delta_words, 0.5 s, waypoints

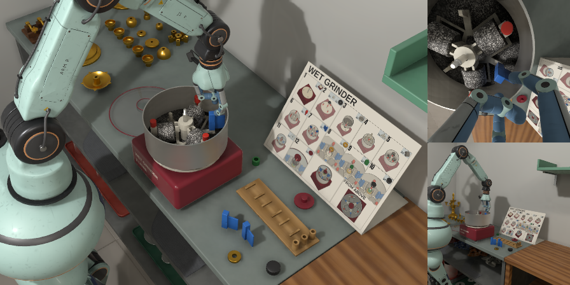R -8 1112 1191, 0 100 0, 99 0 12, 37, tips 0 28 102, 23 13 147, -22 13 146. Base. Camera 1365, 0 73 69, 100 0 0

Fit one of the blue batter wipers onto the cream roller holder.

R right 2 up 4 away 3 ccw 3 close 4t500494510i497498500m503498501
